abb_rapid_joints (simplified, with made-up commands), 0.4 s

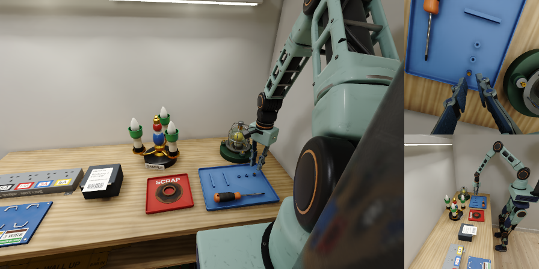R joints 24 50 10 103 -16 29 -125, 503 -141 66, 1 -1 -100, 85 53 0, 22. Torso joints 453. Base. Camera -87 187 580, 85 -13 -51, -14 -99 2
MoveAbsJ [23.9,49.6,9.7,102.5,-16.2,28.6,-125.5], v10, fine, tool0;
g_MoveTo 21.6;
Set_torso [453.5];
Set_base [0.0,0.0,0.0];

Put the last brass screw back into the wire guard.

MoveAbsJ [25.8,51.8,11.3,102.7,-20.2,27.2,-132.4], v50, fine, tool0;
Set_base [0.0,0.1,0.0];
